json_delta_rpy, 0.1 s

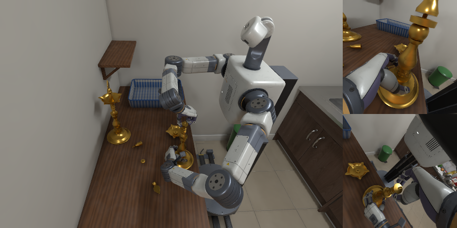R 350 108 1100, 0 0 -100, -88 -48 0, 33, tips 15 23 125, 23 71 125, 6 71 126, -10 40 66, -21 39 60. L 353 110 851, -63 -43 -64, -50 86 -9, 77, tips 15 0 125, 24 -93 125, 7 -93 125, -10 -40 66, -21 -39 60. Base. Camera 476 770 1721, -6 -76 -64, -100 5 4

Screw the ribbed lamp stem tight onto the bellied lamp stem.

{"right": {"position": {"x": -0.3, "y": 0.2, "z": 0.3}, "rotation": {"roll": 0.1, "pitch": 0.1, "yaw": -4.9}, "grip": 0.25, "thumb": {"thumb_x": 0.1, "thumb_y": 1.0, "thumb_z": 0.0}, "index": {"index_x": 0.0, "index_y": -0.9, "index_z": 0.0}, "middle": {"middle_x": 0.0, "middle_y": -1.2, "middle_z": 0.0}}}
